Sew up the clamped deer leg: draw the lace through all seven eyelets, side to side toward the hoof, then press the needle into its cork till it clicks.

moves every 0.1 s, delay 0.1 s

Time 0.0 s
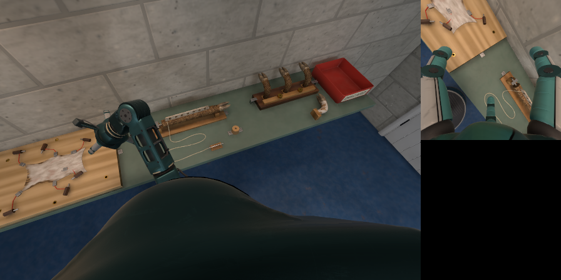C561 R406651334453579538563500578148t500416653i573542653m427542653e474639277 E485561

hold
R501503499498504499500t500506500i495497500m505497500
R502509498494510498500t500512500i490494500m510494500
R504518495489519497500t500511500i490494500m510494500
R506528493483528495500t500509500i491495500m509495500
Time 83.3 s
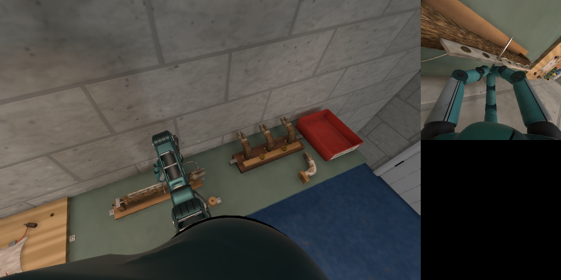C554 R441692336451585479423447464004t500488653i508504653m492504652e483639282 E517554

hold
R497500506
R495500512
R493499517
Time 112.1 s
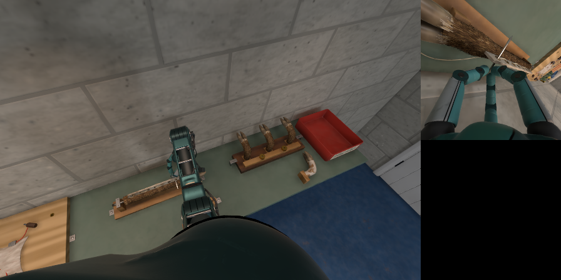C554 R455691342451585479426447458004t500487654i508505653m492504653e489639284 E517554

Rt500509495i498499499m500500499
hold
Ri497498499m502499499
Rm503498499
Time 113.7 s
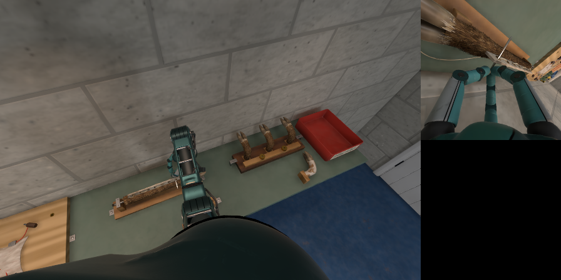C554 R455691342451585479426447458003t500489653i507504653m492505653e489639284 E517554

hold
hold
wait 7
R498499507
R495497514
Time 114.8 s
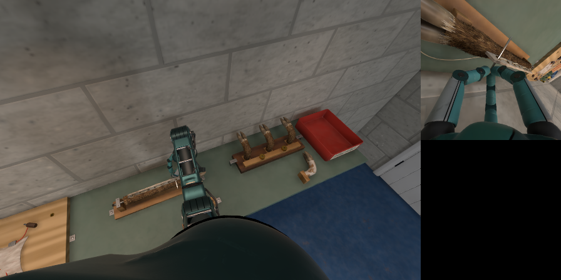C554 R455691342451585479426447458003t500489653i507504653m492505653e489639284 E517554

R493496519
R492496520
R492493521503500501500
R493489520506500502500
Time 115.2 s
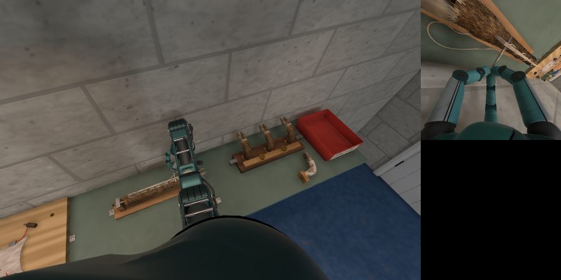C554 R452689350451585479426447458003t500489653i507504653m492505653e487634290 E517554

R498486512510500504500
R503483502515500506500
R506482495517500507500
R507481493517500507500
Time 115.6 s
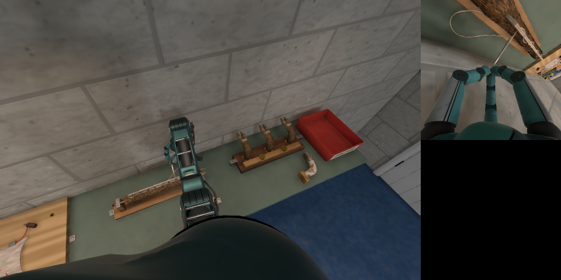C554 R451683354445583493430450449003t500489652i507504653m492505653e488635288 E517554

R507481494517500508500t500499501i500500499m501499500
R507482494516501508500
R509482494516502508500
R512481495515503508500
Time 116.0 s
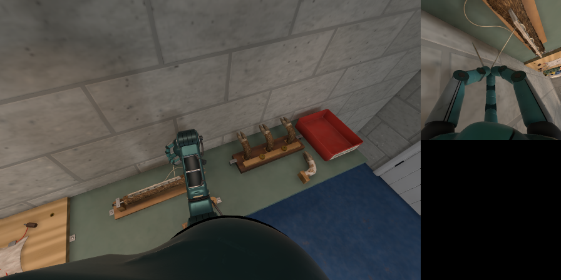C554 R454675352436576513435456438002t500490653i508504652m492505653e493644275 E517554

R517479495513505510500
R521478496511507511500
R525478497509509512500
R527478498508511512500
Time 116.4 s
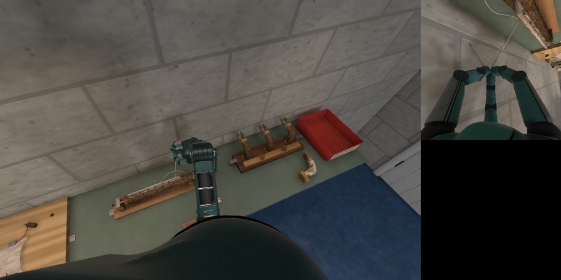C554 R462665351428562532435458436003t500489653i508504652m492504653e498648263 E517554

R529478498507512512500
R528478498507511512500i499500500
R528479498507511512500
R528479498507511512500
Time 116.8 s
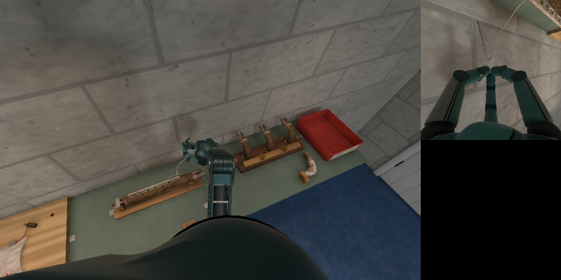C554 R474655351426545550433453442003t500489653i508504652m492504653e501650254 E517554

R528479498508511512500
R523483499507509510500
R511491499
R502498500
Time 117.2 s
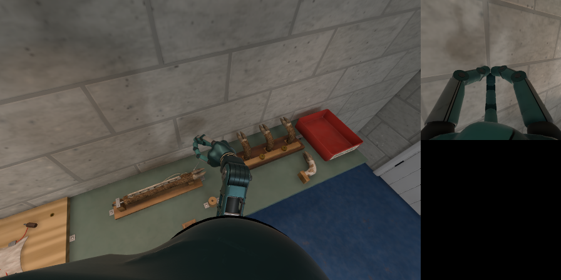C554 R484647351428528564433448447002t500489653i508504652m492504653e502650247 E517554

hold
R500500500
hold
hold
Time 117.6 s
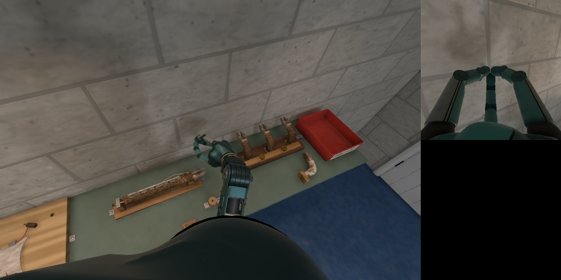C554 R484647351428528564433448447002t500489653i508504652m492504653e502650247 E517554

R500500500
Rt500497499
Rt500497500
Rt500497500
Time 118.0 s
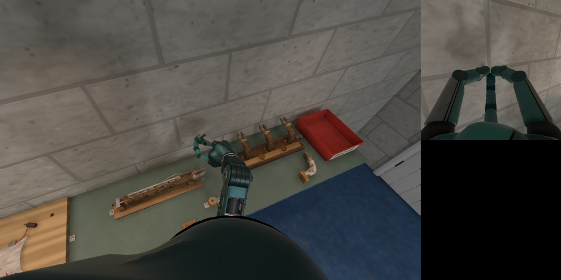C554 R484647351428528564433448447003t500488652i508504652m492504653e502650247 E517554

Rt500497500
Rt500497500
Rt500497499
Rt500497499
Rt500497499
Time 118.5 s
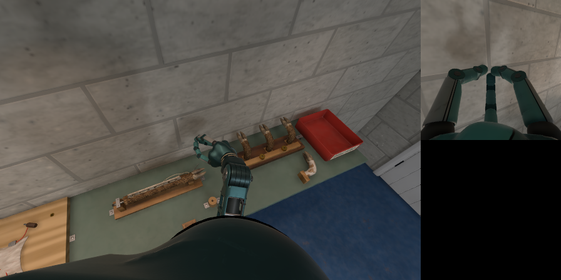C554 R484647351428528564433448447006t500484652i508504652m492504653e502650247 E517554

Rt500497500
Rt500497500
Rt500497500
Rt500496500
Rt500496500
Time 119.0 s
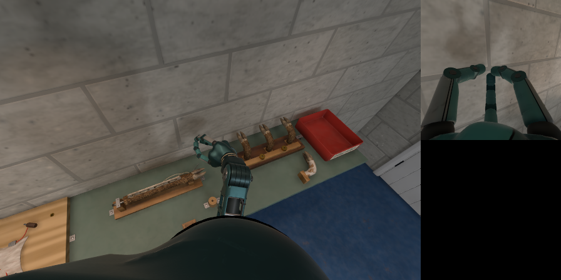C554 R484647351428528564433448447010t500478651i508504652m492504653e502650247 E517554

Rt500489501
R498505501500497496500t500485501
R495512502501494490500
R491520504501489482500
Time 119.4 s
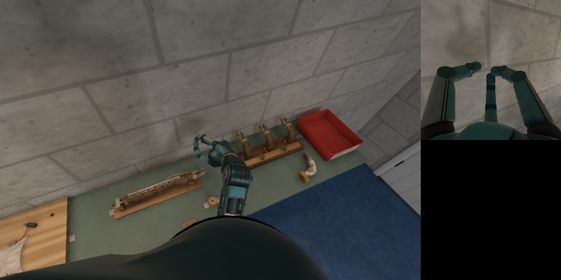C554 R484647351428529562433449446017t500467652i508504652m492504653e502650247 E517554

R489528506501484475500
R490532507501481471500
R491532506502481470500
R493530506502481469500
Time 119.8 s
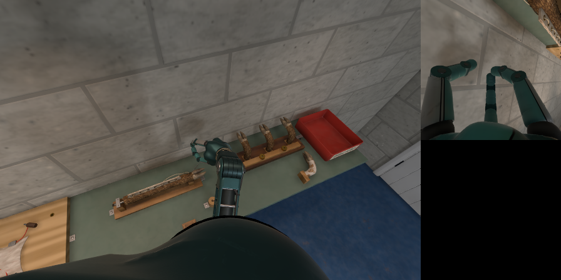C554 R480659353429552548433473430021t500461653i508504652m492504653e502650252 E517554

R495529506502480469500
R498526507502479470500
R499524507502479470500
R500521508502480470500
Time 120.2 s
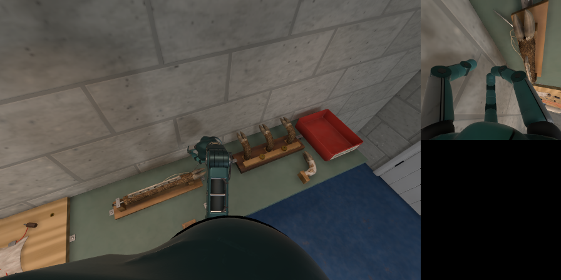C554 R478672355447579532452503412021t500461653i508504652m492504653e501649259 E517554

R501518509502480470500
R502521511500479471500
R502525512497480472500
R501530510493486479500
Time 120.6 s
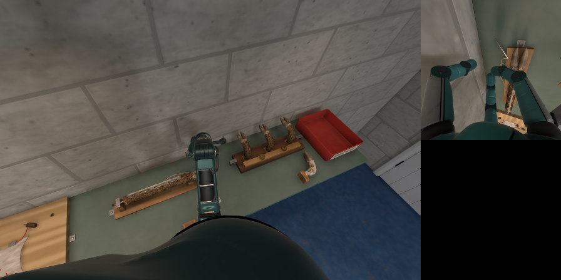C554 R479682359477595522486519403021t500461653i508504652m492504653e498647266 E517554

R500533507489493487500
R500531505489498493500
R500524503491500496500
R500514501494500498500
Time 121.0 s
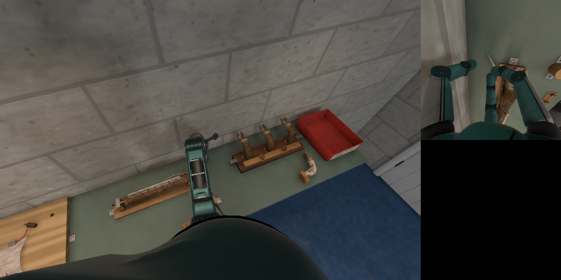C554 R480695362498600507503507400021t500461653i508504652m492504653e495643275 E517554

R500505500498500499500
hold
hold
hold
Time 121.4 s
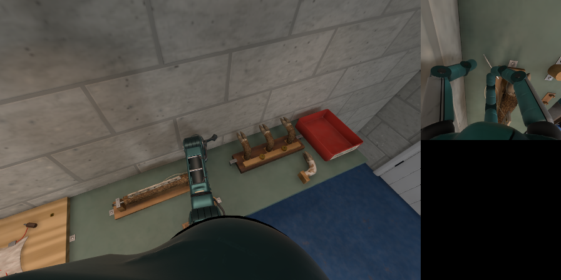C554 R480699362500600502503502400021t500461653i508504652m492504653e494642278 E517554

R501493500500501500500
R502486499499502500500
R503478496500503501500
R505474494501504501500
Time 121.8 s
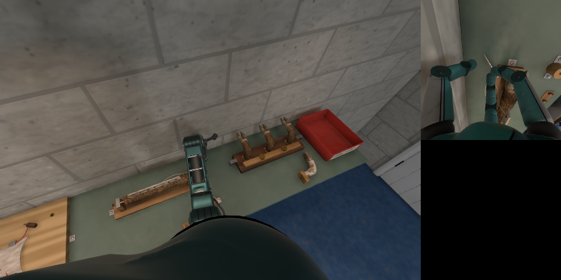C554 R480696362500600502502502400021t500461653i508504652m492504653e494642278 E517554

R508475489505504503500
R510478486509503504500
R509484485509502504500
R507488489508501503500
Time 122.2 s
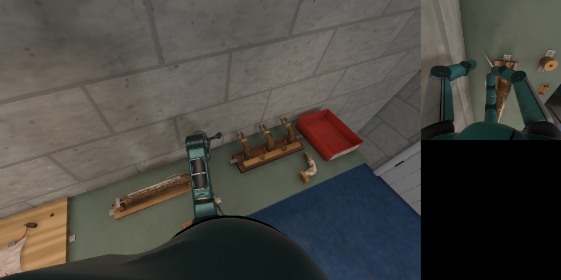C554 R483686358496600509496509400021t500461653i508504652m492504653e496645271 E517554

R504494494505500502500
hold
hold
hold
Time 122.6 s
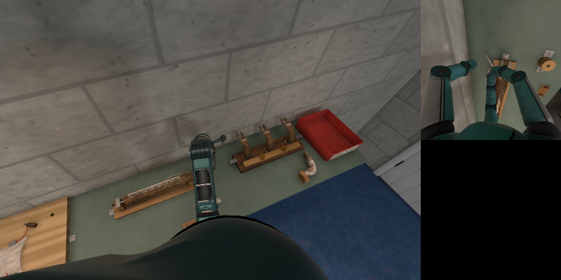C554 R485682355493598517495517402021t500461653i508504652m492504653e498647265 E517554

Rm500500499
Rt500493502i509505504m491505503
Rt500479504i528516507m472516507
Rt500464502i544526505m456526505
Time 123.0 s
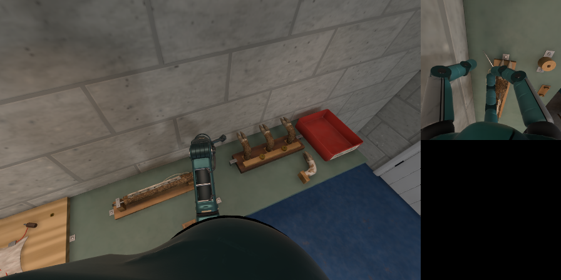C554 R485682355493598517495517402031t500457654i512507655m488507655e498647265 E517554

Rt500464498i555532497m447530497
Rt500477496i540523493m460523493
Rt500490497i523513493m476514493
hold
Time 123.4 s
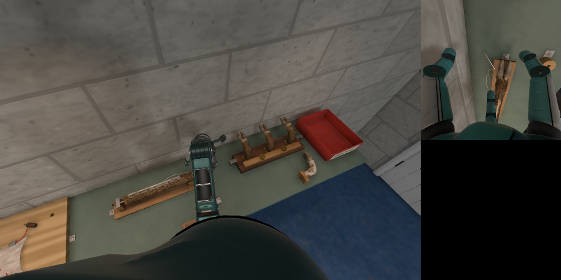C554 R485682355493598517495516401136t500419654i564537656m437536656e498647265 E517554

hold
Rt500499499
Rt500499500
R499500499499501501500t500505500i498499500m502499500
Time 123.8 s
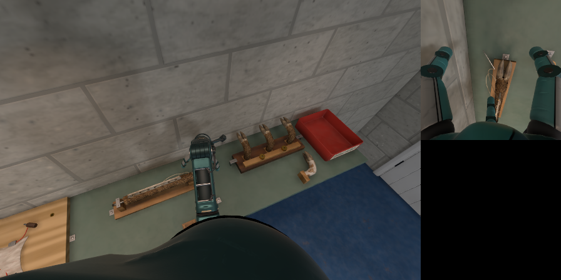C554 R485682355493598517495517402148t500416653i572542653m427542653e498647265 E517554

R495500496498505506500t500512500i493496500m507496500
R489500491497509512500t500512500i490494500m510494500
R481499484495517520500t500509500i491495500m510494500
R475497479493524527500t500506500i491495500m509495500
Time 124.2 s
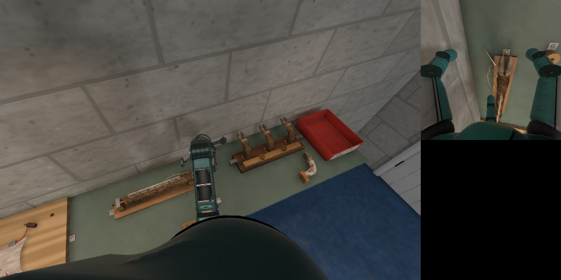C554 R483682353486598515487513402134t500427653i565538653m434538653e498647265 E517554

R471493478491530533500t500505500i491495500m509495500
R471488480490535536500t500505500i491495500m509495500
R474484486489537536500t500506500i491495500m509495500
R479482491489538536500t500507500i491495500m510494500
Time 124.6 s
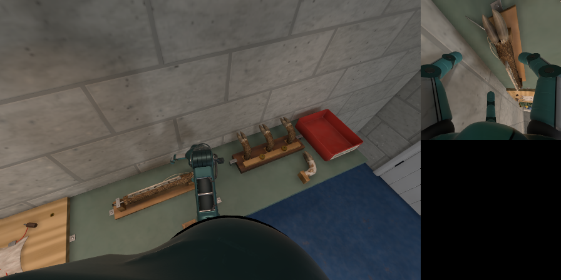C554 R470679344450585517447486416111t500434653i554531653m445531653e499649258 E517554

R486480497489539535500t500507500i490495500m510494500
R492480502488540534500t500508500i490494500m510494500
R500482507488541533500t500508499i490494496m510494495
R506484511488542532500t500508500i490494491m510494491
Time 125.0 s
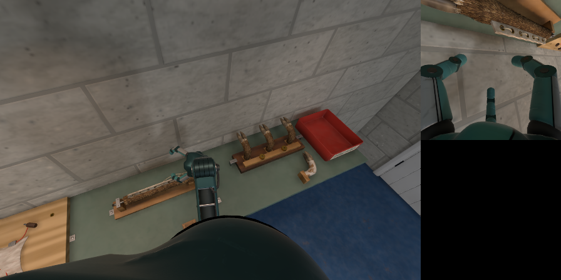C554 R463670343429558541429442460088t500443653i543525653m457525653e500650251 E517554

R513487513489543530500t500508500i490494487m510494486
R518490515489543529500t500511495i490494488m510494489
R524494515489543529500t500512491i490494493m510494493
R528498515489544529500t500511487i491495496m509495497
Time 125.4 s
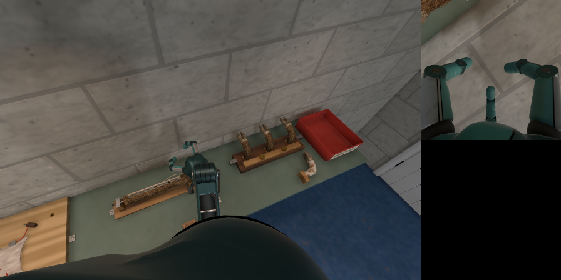C554 R468664349445539574454412512058t500455651i529517640m471517639e500650248 E517554

R530503514489544528500t500512489
R531507513489545527500t500510493i495497499m505497499
R532511510489545527500t500507497i496497500m504498500
R530515508489545527500t500505499
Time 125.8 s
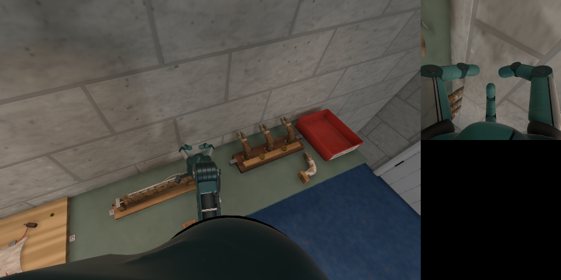C554 R482665356485538591510409540034t500471637i520512636m480512636e500650249 E517554

R527517506489545527500t500504500
R523520503489545527500t500504500
R517521501489545527500i499499499m502499499
R512522500489545527500t500504498i494497497m506497497
